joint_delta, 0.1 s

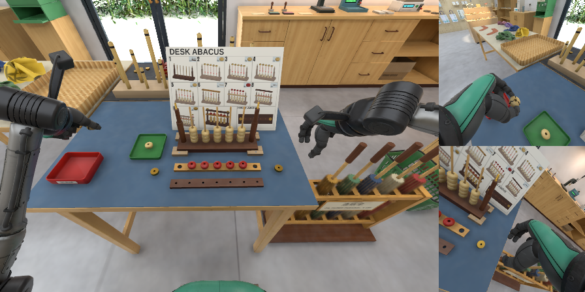R joints 92 77 -86 129 56 -67 58, 480 -247 124, -1 0 -100, 100 0 -1, 41, tips 15 19 125, 24 74 125, 6 75 126, -10 40 66, -22 39 59. L joints 22 31 2 129 0 -104 89, 517 357 166, 54 -13 -83, -25 -97 0, 12, tips 15 -28 124, 15 -65 125, 6 -45 63, -10 -43 56, -22 -42 51. Torso joints 207. Base. Camera 159 0 474, 67 0 -74, 0 -100 0

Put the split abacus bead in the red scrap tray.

R500499500500500500500500t500500500i500500500m500500500r500500499l500500499 L447524581472549547455488t501490497i501509498m500500500r500500500l500500500 B500500500
